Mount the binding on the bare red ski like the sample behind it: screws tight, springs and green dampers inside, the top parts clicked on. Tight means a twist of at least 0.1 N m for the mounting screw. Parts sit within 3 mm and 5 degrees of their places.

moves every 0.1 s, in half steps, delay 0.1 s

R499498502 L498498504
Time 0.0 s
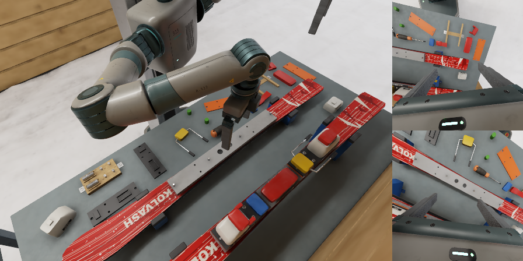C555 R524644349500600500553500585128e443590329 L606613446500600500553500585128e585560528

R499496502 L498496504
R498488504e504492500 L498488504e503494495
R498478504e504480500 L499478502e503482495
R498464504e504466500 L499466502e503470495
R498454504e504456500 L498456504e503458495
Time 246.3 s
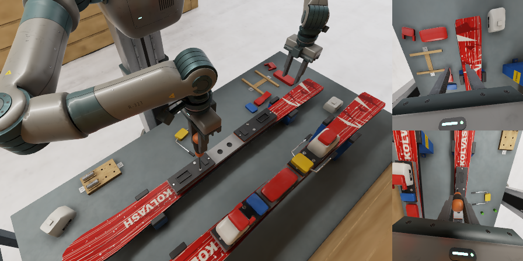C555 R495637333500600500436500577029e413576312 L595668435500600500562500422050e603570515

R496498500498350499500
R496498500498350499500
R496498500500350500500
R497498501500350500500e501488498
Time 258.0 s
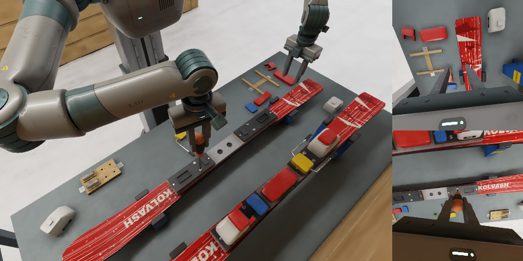C555 R495638332500600500413499451029e413573311 L595668435500600500562500422050e603570515

R497508501500412500500
R497516501500476500500
R497516501500550500500
R497508501500602500500e502510501
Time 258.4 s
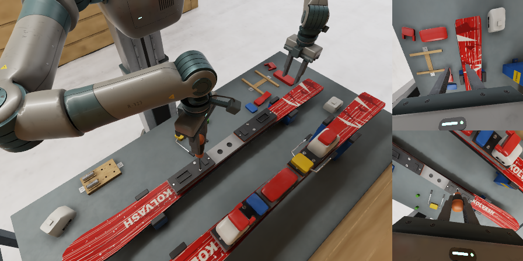C555 R495639332500600500451500413029e413573311 L595668435500600500562500422050e603570515

R497508501500634500500e502510501
R497508501500646500500
R497508501501650498500
R497508501500652500500
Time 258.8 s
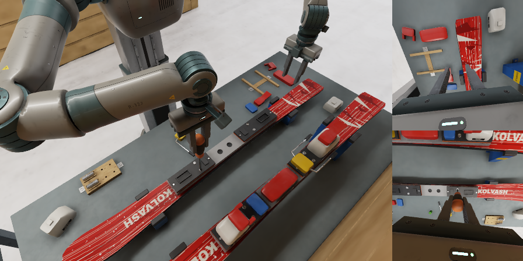C555 R495639333500600500406500467029e413574312 L595668435500600500562500422050e603570515

R497508501498652499500
R497508501500652500500
R497508501500652500500e499516502
R497510501501652498500e501514503
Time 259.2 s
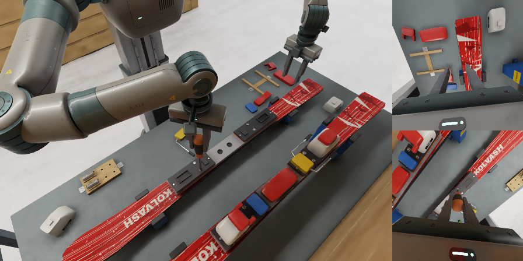C555 R495639333500600500408500540029e413577312 L595668435500600500562500422050e603570515

R497510501500652500500
R497510501500652500500
R497510501500652500500
R496510500501652498500
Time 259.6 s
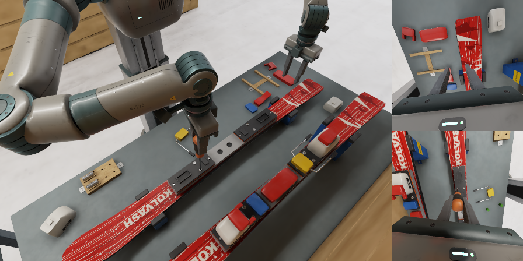C555 R496639333500600500480500598029e414579312 L595668435500600500562500422050e603570515

R496510500501652498500
R496510500501652498500e498520504
R496510500501652498500
R496510500501652498500
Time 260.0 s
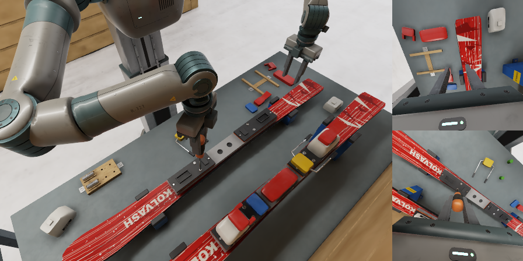C555 R496639332500600500552500585029e413581313 L595668435500600500562500422050e603570514

R496510500501652498500
R496510500501652498500
R496510500501652498500e502522505
R497510501501646498500e500520504
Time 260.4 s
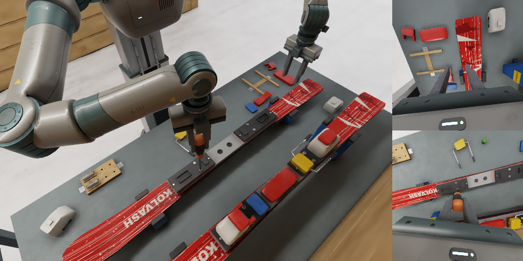C555 R495639332500600499599500517029e413584313 L595668435500600500562500422050e603570514

R497510501501606498500
R497510501501560498500
hold
hold
